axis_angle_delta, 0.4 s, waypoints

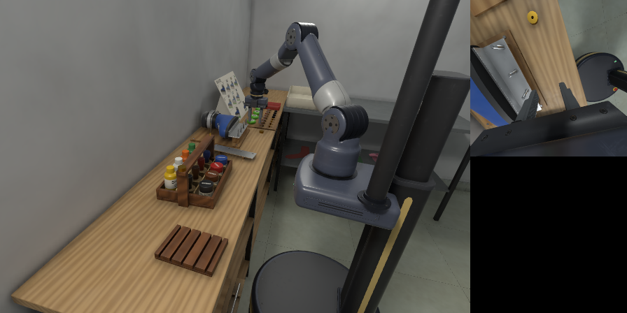R 464 -381 126, -1 1 -100, -100 -2 1, 44. Base. Camera 121 884 564, 29 -84 -45, -93 -35 5

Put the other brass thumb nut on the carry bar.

position: -1.0 -13.9 -3.6; rotation: 0.04 -0.03 1.00 4.1
base: 0.0 0.0 0.0
